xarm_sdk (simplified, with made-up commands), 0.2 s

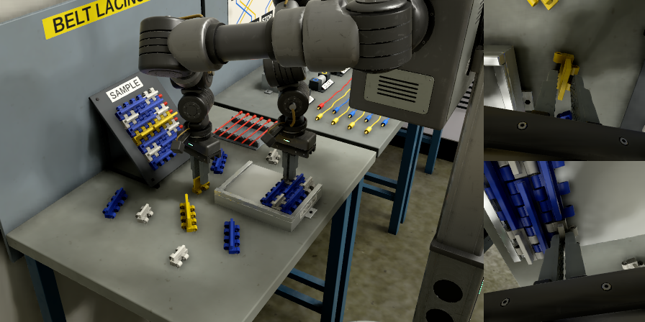R 312 38 57, 0 0 -100, 100 0 0, 5. L 510 146 37, 0 0 -100, 98 -20 0, 18. Base. Camera -181 1057 815, 44 -71 -54, -85 -53 0
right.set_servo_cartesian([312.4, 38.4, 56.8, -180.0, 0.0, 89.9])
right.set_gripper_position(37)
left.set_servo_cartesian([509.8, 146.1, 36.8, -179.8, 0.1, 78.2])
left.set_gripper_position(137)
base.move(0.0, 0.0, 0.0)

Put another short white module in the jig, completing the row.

right.set_servo_cartesian([312.4, 38.6, 56.8, -180.0, 0.1, 89.9])
right.set_gripper_position(137)
left.set_servo_cartesian([509.4, 147.0, 37.6, -179.8, 0.1, 78.3])
left.set_gripper_position(0)
